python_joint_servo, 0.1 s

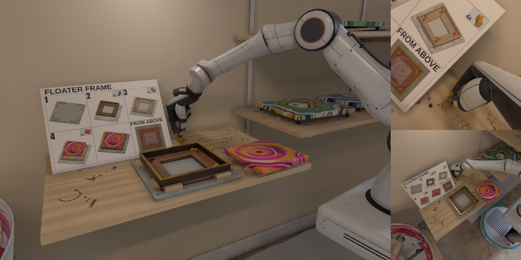R joints -17 39 75 -24 32 14, 820 227 882, 5 -1 -100, 99 11 5, 0, tips 21 53 176, 23 78 178, 9 62 91, -14 59 81, -31 59 73. Torso joints 431. Base. Camera -162 773 1240, 80 -52 -30, -55 -84 -2
arm.servo_j([-0.301, 0.684, 1.309, -0.424, 0.553, 0.250])
arm.gripper.move(0.000)
arm.move_thumb(0.021, 0.053, 0.176)
arm.move_index(0.023, 0.078, 0.178)
arm.move_middle(0.009, 0.062, 0.091)
arm.move_ring(-0.014, 0.059, 0.081)
arm.move_little(-0.031, 0.059, 0.073)
torso.move(0.431)
base.move(0.000, 0.000, 0.000)

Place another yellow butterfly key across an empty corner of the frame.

arm.servo_j([-0.315, 0.543, 1.468, -0.404, 0.544, 0.229])
arm.move_thumb(0.023, 0.071, 0.170)
arm.move_index(0.026, 0.060, 0.171)
arm.move_middle(0.009, 0.063, 0.089)
arm.move_ring(-0.015, 0.061, 0.080)
arm.move_little(-0.030, 0.059, 0.073)
